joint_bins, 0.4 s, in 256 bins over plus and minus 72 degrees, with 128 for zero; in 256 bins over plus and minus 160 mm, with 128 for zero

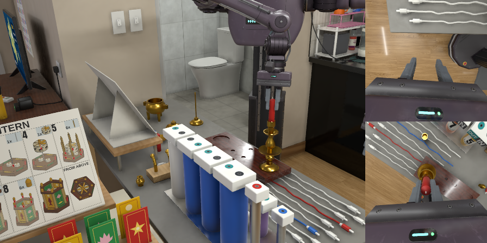R joints 104 -5 -112 103 -67 -2 17, 372 77 281, 17 0 -98, 0 -100 0, 18. L joints 85 77 -122 98 -45 -1 -116, 408 407 151, 12 -12 -99, -71 -71 0, 44. Torso joints 878. Base. Camera 1552 199 733, -86 -33 -39, -34 94 -5

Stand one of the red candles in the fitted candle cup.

128 128 128 128 128 128 128 1 128 128 128 128 128 128 128 102 128 128 128 128
